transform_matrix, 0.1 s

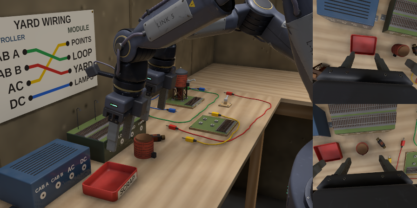R 544 59 138, 16 -1 -99, 0 -100 1, 86. L 536 237 125, 20 2 -98, 10 -99 0, 61. Base. Camera 135 816 454, 44 -84 -33, -88 -47 0
right matrix: 0.987 0.003 0.162 0.544 0.004 -1.000 -0.007 0.059 0.162 0.007 -0.987 0.138; gripper: 0.086
left matrix: 0.974 0.103 0.199 0.536 0.102 -0.995 0.016 0.237 0.200 0.004 -0.980 0.125; gripper: 0.061
base: 0.000 0.000 0.000

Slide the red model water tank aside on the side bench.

right matrix: 0.985 0.002 0.172 0.555 0.002 -1.000 0.001 0.068 0.172 -0.001 -0.985 0.109; gripper: 0.083
left matrix: 0.973 0.106 0.206 0.540 0.103 -0.994 0.026 0.242 0.207 -0.004 -0.978 0.095
